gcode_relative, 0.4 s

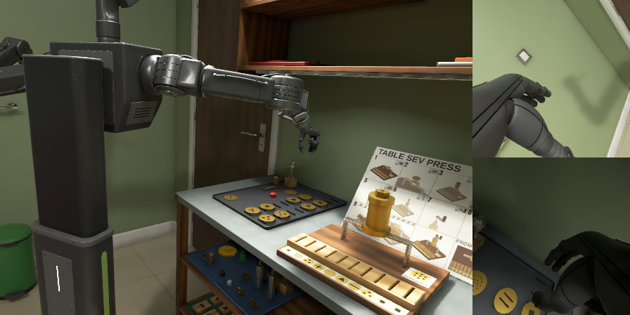R 551 -512 1048, -1 0 -100, 82 -58 -1, 36, tips 13 16 104, 20 65 105, 5 64 105, -8 34 55, -18 33 50. L 294 608 1241, 31 14 -94, -85 -40 -34, 81, tips 13 10 103, 18 -89 104, 3 -90 105, -11 -90 102, -24 -88 86. Base. Camera -687 -717 1304, 90 37 -24, 39 -92 6

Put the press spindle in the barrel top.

T1 G91 G1 X80.5 Y46.8 Z-31.0 A0.0 B0.0 C6.4 S41.8
T2 G91 G1 X0.4 Y0.2 Z-0.2
